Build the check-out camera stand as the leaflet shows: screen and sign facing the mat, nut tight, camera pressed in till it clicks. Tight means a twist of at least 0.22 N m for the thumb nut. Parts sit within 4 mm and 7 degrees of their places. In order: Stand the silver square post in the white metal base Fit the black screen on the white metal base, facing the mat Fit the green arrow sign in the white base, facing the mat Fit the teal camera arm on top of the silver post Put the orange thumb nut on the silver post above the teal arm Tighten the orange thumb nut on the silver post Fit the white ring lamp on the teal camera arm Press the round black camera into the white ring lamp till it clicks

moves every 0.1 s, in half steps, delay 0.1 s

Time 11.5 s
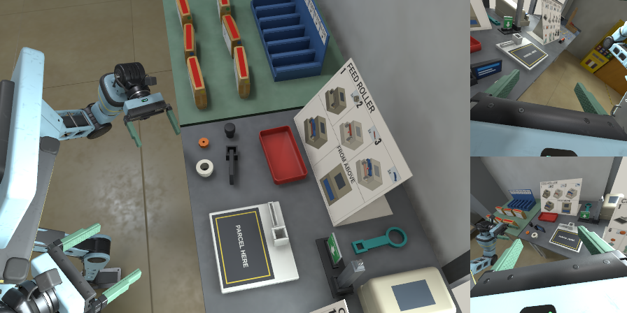C559 R449675305562541567572504431110e424710217 L448731403544533416419476447110e376774450

hold
R500496500 L500496500e495492507
R497484500e498486501 L500484500e486472521
R497470500e498474501 L500472500e479454529
R498458501e497462502 L498460501e479442529
R500450500e498454504 L498448501499500498500e485434530
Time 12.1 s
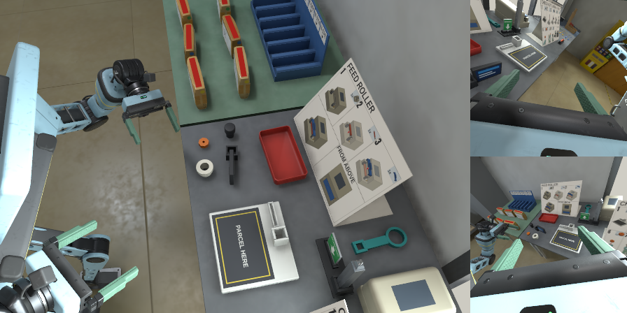C559 R449668305562541567572504431110e424704217 L447724403544533416419476447110e373764456

R500448500499500498500e498454504 L500446500e488436527
R498454501e497458502 L500454500e492442519
R499460498e494464499 L500462500e490450510
R499460498e493462501 L500460500e490448510
R500458500e492460499 L499456498502500499500e493446511
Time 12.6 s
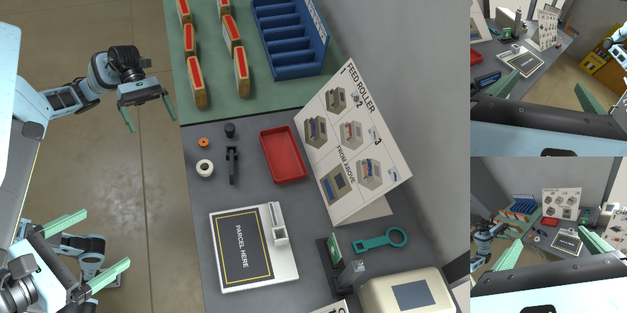C559 R449656304562541567572503431110e423692218 L447711403545532416418476447110e370749461

R500458500502500499500e492460499 L500458500e492448509
R500458500e492462499 L500460500e489448509
R500458500e490458500 L500458500e489446509
R500460500e489458499 L500458500e487444510
R502462499e489460499 L500462500e483442511
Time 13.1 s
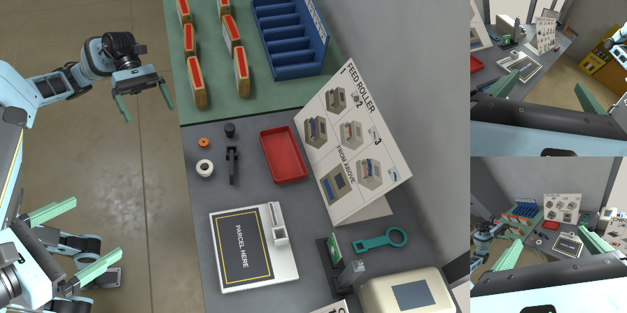C559 R448644305562540567572503431110e420680218 L447700403545532417418477447110e367733464

R503472500e485466497 L500470500498500501500e481444508
R504486499500500503500e483480495 Le477458506
R504500499 L503500500500500503500
R503504500 L502504499
hold
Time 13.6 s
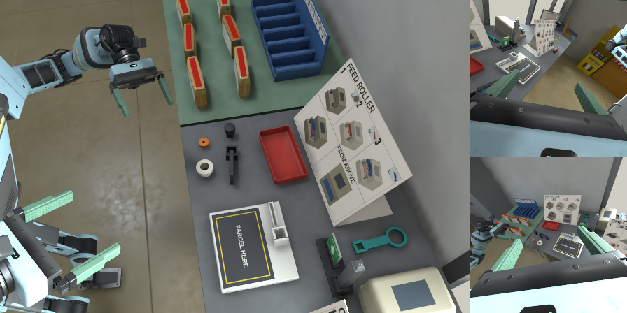C559 R450641304561541567572504431110e417676217 L448697402544533416419475447110e364725465

hold
hold
hold
L500494497499500498500e498494504
L501488492496502495500e501492504
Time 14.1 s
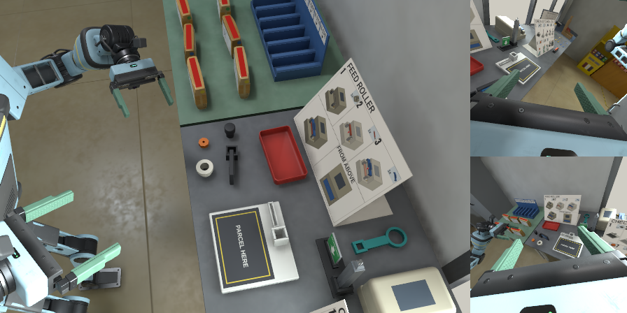C559 R449640305562541567572504431110e417676217 L448696402544532416419475447110e364724465

L500478484493506491500e505494503
L501468479490508487500e511494501
L502460473488508484500e514492502
L502448468482510481500e515490503
L503442465478510479500e518488504
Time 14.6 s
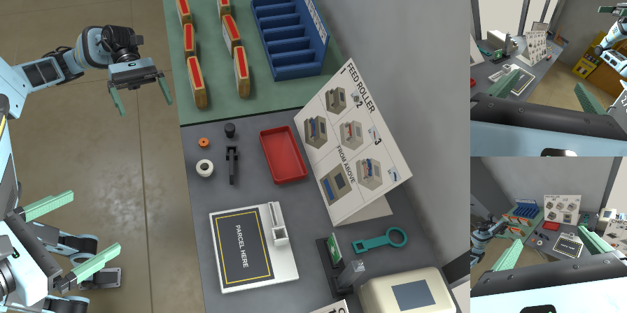C559 R449640305562541567572504431110e417676217 L448686396541517410412481456110e367722466

L504432466476510479500e521486504
L502426468473508478500e524484504
L505422471471504477500e522482506
L510420477468500479500e524480504
L515420483468498482500e524478504
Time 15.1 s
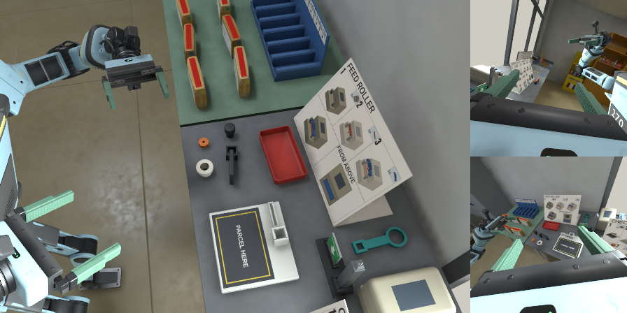C559 R449640305562541567572504431110e417676217 L450668388537489408407490464110e372718467

L523424490468492485500e525476506
L533430497466486489500e523474507
L541440504469480493500e521472507
L550450512474474500500e521470507
L558466518477470506500e518470506
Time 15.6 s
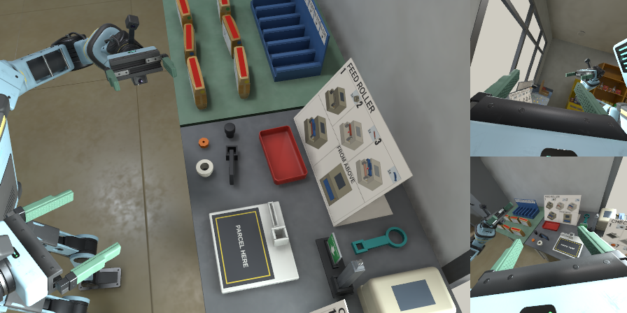C559 R449640305562541567572504431110e417676217 L460648387547458423412487454110e380709470

L566484522481466512500e516468508
L569500527491462517500
L572522530497462522500e512466509
L571538536501460527500e511468507
L566554539508460532500e508466507
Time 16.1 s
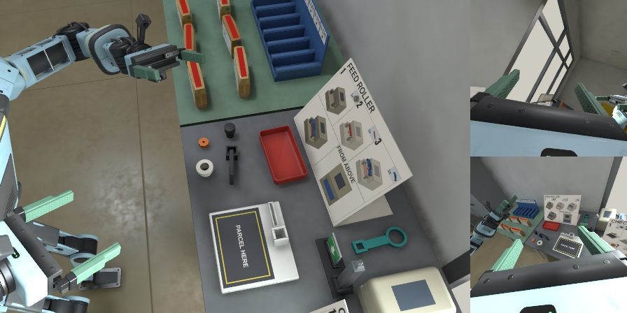C559 R449640305562541567572504431110e417676217 L479650395577463448437469429110e384700471

L558566541516460536500e506464508
L546578543521464540500e503466508
L535588544525468541500e501470507
L521590547526470540500e501470507
L510590545526474540500
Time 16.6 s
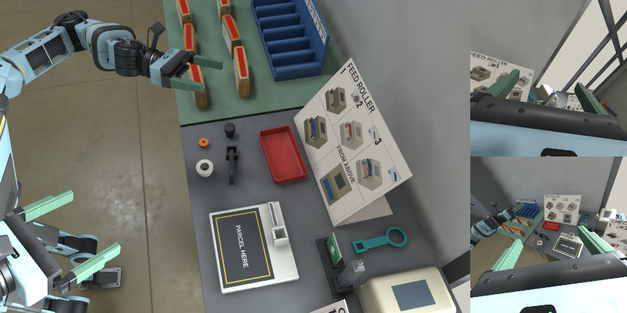C559 R449640305562541567572504431110e417676217 L490670406596499472473469409110e384693473

L499586544526480540500
L489580541526484540500
L484574538525486539500
L479564534522488534500e497480505
L476556531519492531500e495480504
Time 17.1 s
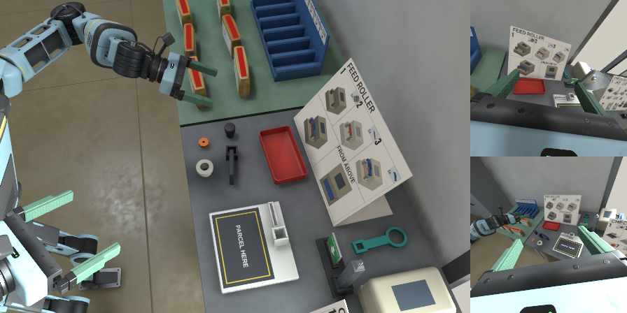C559 R449640305562541567572504431110e418676217 L487694418591541494499489401110e384686475

L478546527515494526500e497486502
L480536520512496521500e498490501
L484526515508498517500
L491514507506498511500
L495508504
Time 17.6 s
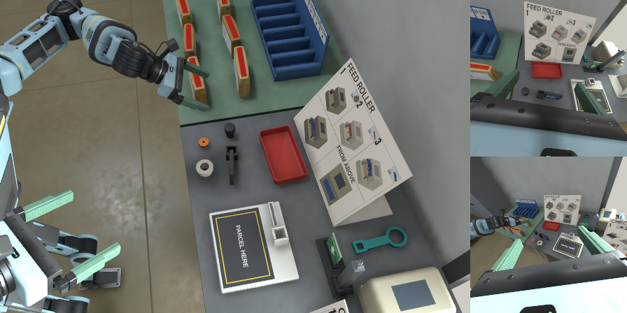C559 R449640305562541567572504431110e417676217 L482703423582557503503500400110e383684475

hold
hold
hold
Le500490500
Le500478503
Le498470504
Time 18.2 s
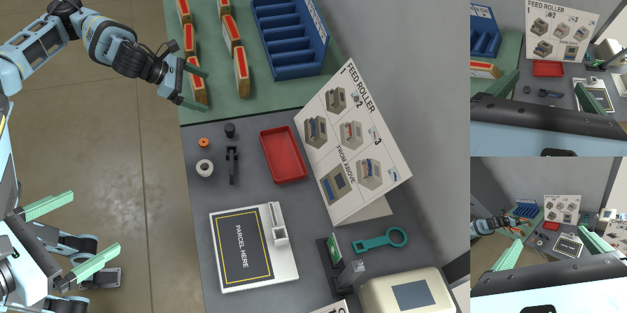C559 R449640305562541567572504431110e417676217 L482703423582557503504500400110e383681475

L500500500e500472500
Le497470502
Le498470501
Le497476502
Le500470497
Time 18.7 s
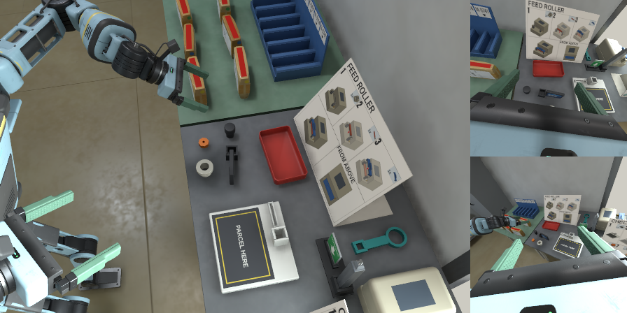C559 R449641305562541567572504431110e417676217 L482703423582557503504500400110e383675476

Le500468497
Le500468497
Le500472497
Le500472497
Le500472497
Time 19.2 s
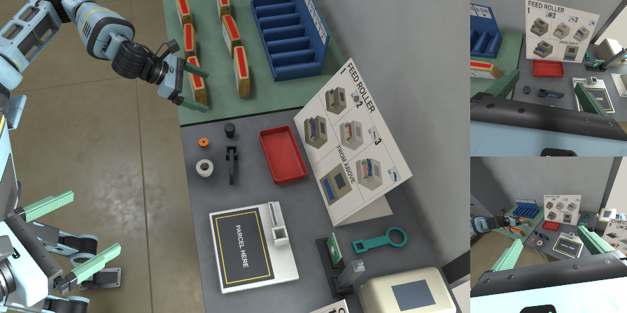C559 R449640305562541567572504431110e417676217 L482702423582557503504500400110e382665475

Re500498500 Le499470496
Le499464493
Le501464492
Le499466493
L500500500e501462489
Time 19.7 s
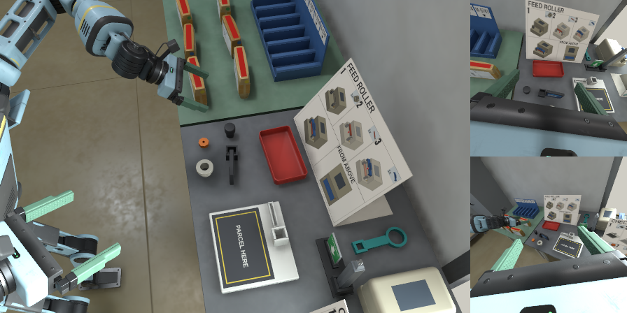C559 R449640305562541567572504431110e417676217 L482702423582557503504500400110e382656474

Le501464489
hold
hold
hold
hold
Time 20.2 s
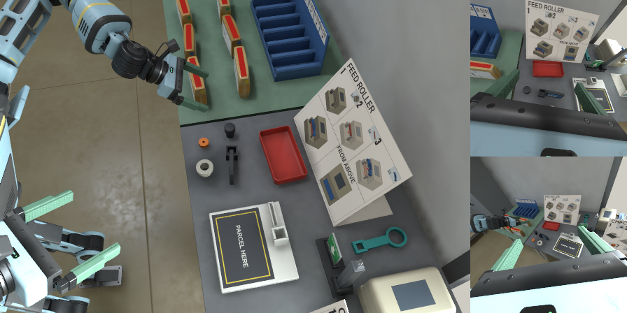C559 R449640304562541567572504431110e417676217 L482703423582557503504500400110e382652472

hold
B505501500
B514503499
B525505498
B535507497
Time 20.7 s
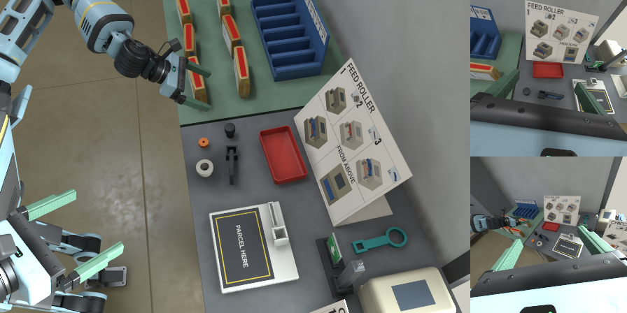C559 R454640305562541567572504431110e422676218 L487702424582557503503500400110e388652473

B544508496
B551510495
B556511495
B561512495
B564512495
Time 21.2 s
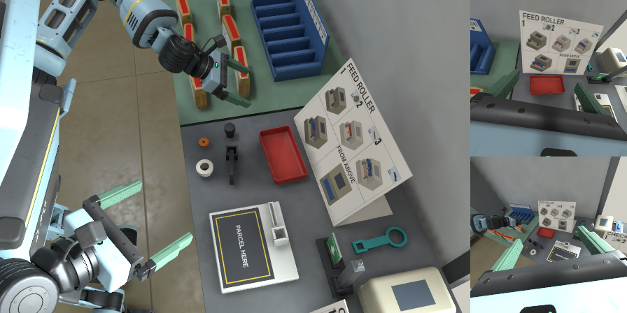C559 R479640309563541566571504430110e442676222 L514702428582557501502500400110e412652478

B564513495
B564513495
B562512495
B559511495
B554510495
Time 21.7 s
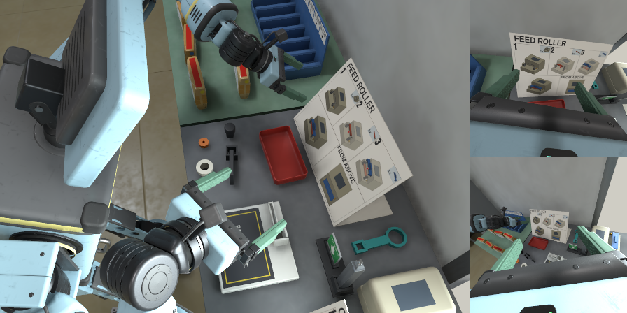C559 R514640315564541565570504428110e475676228 L551703433582557500500500400110e449652484

B547509496
B539508497
B530506497
B520504498
B510502499
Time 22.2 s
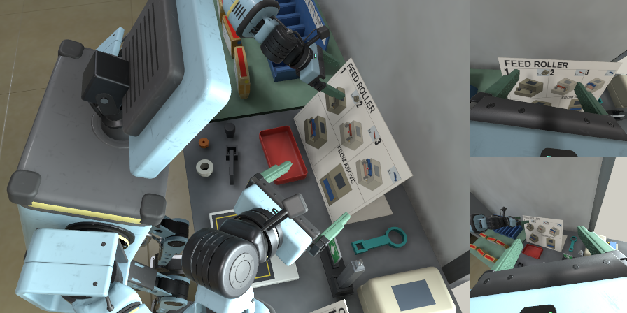C559 R537640318565541564569504427110e499676232 L576703435582557498498500400110e478652489

hold
hold
hold
hold
hold
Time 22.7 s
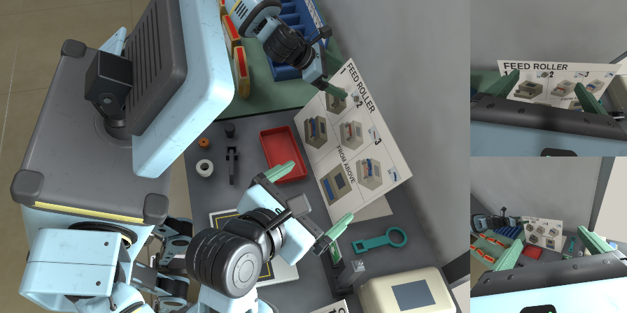C559 R536640318565541564569504427110e500676232 L576703435582557498498500400110e478652489

hold
hold
L499500496500502500460
L500508477500508500460e509508498
L501516453501516502460e521514494
